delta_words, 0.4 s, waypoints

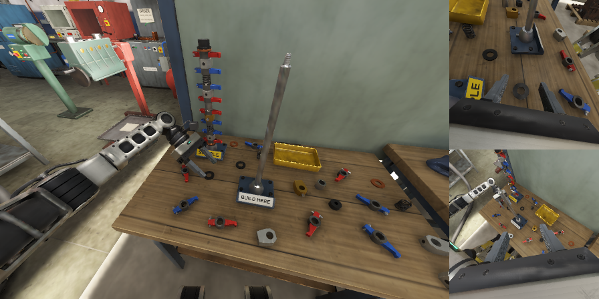R 299 -34 178, -42 76 49, 76 0 65, 64. L -60 400 356, 68 64 -36, -46 0 -89, 64. Base. Head 0 42. Camera 448, 0 66 75, 100 0 0

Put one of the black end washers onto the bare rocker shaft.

R right 0 L down 34 near 1 tipaway 0 B500500500 E500499
